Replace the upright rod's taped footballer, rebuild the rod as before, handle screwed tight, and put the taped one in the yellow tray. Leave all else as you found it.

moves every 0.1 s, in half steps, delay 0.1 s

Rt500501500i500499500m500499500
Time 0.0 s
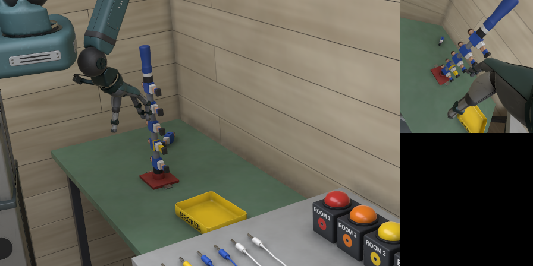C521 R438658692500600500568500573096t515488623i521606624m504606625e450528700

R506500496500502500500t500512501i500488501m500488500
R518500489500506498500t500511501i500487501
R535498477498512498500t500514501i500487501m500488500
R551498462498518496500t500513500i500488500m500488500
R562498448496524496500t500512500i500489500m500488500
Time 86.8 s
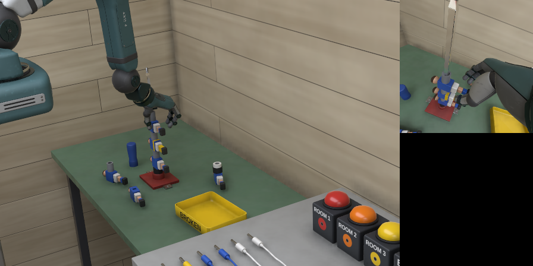C521 R455672721483592536591500541045t515517624i522577626m504577625e429539675

R483510531502494500500
R492504512
hold
R500498500500500500500
hold
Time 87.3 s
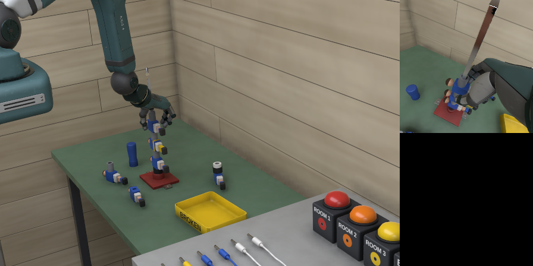C521 R452674726482591536590500544045t515517624i522577626m504577625e427541677

hold
R498500502t501513500i500487500m500488500
R498502504
Rt500513500i499485499m500488500
R500498502t500510500
R500482500t500498500i500494500m500495500
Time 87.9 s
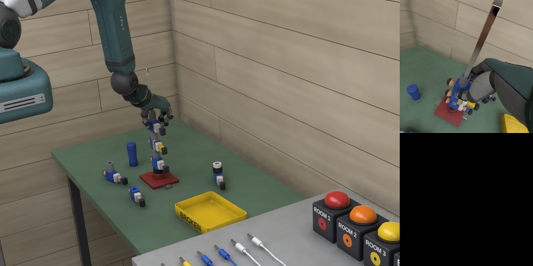C521 R452674727482591536590500544019t515529625i521563626m504564626e427541678

R500464500t500501499i500498499m500499499
R500440500t501507497i500495498m501498499
R500418500t501515496i499493497m501498499
R498408500t502518495i499490497m500496499
R498404500m500495498
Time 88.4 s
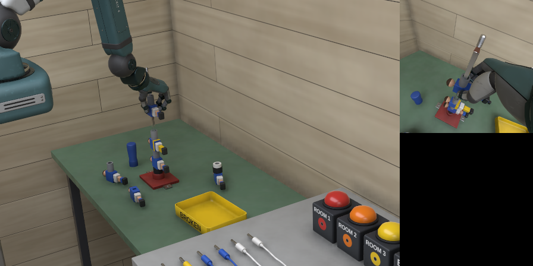C521 R452656727482591537590500544018t515530624i521562625m504563625e423525672

R500404500
R500404500i500489496
R500404500
R500404500
R500408500
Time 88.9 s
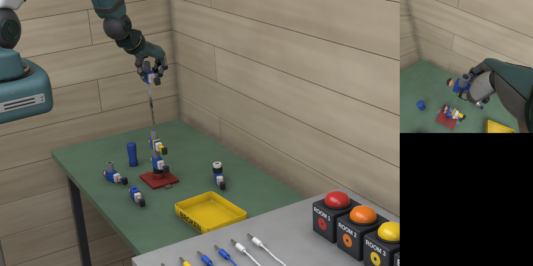C521 R452630727482591537590500544017t515530624i521561625m504562625e413505658

R502418502
R512444502
R528472499500504500500
R552502496500510500500
R570528494500512500500
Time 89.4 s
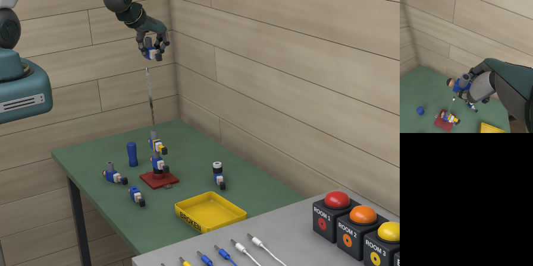C521 R458618727484591537591500541017t515530624i521561625m504562625e411500651

R576550489500514500500
R574566488500512500500
R568578486500512500500
R560584484500510500500
R555588482500510498500
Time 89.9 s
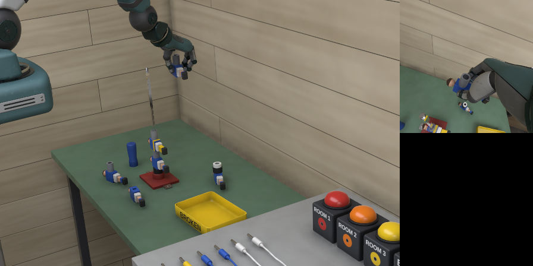C521 R477636724487592538595501531017t515530624i521561625m504562625e426514659

R553590482500510498500
R553590482500510500500
R553590480500510500500
R553590478500508498500
R553590478500508498500
